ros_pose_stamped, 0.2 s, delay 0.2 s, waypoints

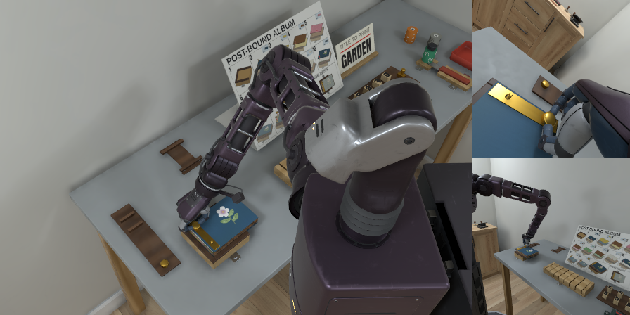R 309 -332 858, 0 0 -100, 84 55 0, 7, tips 13 25 91, 15 51 91, 6 38 53, -9 36 47, -19 35 42. Base. Camera 214 313 1895, -1 -64 -77, -100 2 0
pose: {position: {x: 0.3095, y: -0.3322, z: 0.8580}, orientation: {x: -0.477, y: -0.879, z: -0.001, w: 0.001}}
gripper: {position: 0.0070}
thumb: {thumb_x: 0.0135, thumb_y: 0.0246, thumb_z: 0.0908}
index: {index_x: 0.0150, index_y: 0.0508, index_z: 0.0912}
middle: {middle_x: 0.0055, middle_y: 0.0375, middle_z: 0.0526}
ring: {ring_x: -0.0090, ring_y: 0.0362, ring_z: 0.0467}
little: {little_x: -0.0185, little_y: 0.0352, little_z: 0.0425}
base: {forward: 0.0000, left: 0.0000, turn_left: 0.000}

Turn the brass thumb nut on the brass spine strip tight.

pose: {position: {x: 0.3075, y: -0.3301, z: 0.8580}, orientation: {x: -0.601, y: -0.799, z: -0.001, w: 0.002}}
gripper: {position: 0.0000}
thumb: {thumb_x: 0.0167, thumb_y: 0.0413, thumb_z: 0.0808}
index: {index_x: 0.0183, index_y: 0.0348, index_z: 0.0822}
middle: {middle_x: 0.0055, middle_y: 0.0373, middle_z: 0.0529}
ring: {ring_x: -0.0091, ring_y: 0.0363, ring_z: 0.0465}
little: {little_x: -0.0182, little_y: 0.0352, little_z: 0.0424}
base: {forward: 0.0001, left: -0.0002, turn_left: 0.001}
